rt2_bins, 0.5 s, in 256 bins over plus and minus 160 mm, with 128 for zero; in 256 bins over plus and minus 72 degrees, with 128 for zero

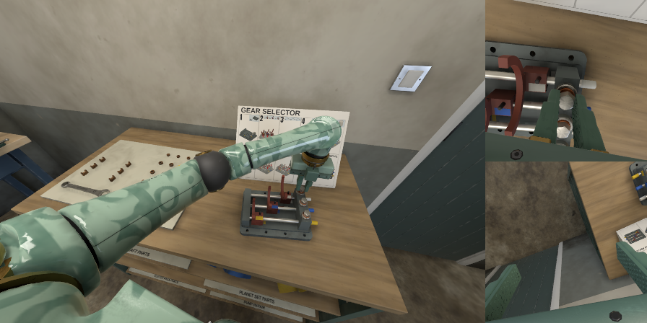R 516 -368 481, 0 0 -100, 0 100 0, 110. L 534 -30 103, 0 0 -100, 16 -99 0, 16. Base. Camera 137 30 525, 70 27 -66, 36 -93 0

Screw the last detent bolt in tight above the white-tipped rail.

0 128 128 128 128 128 128 0 128 128 128 128 128 29 254 128 128 128
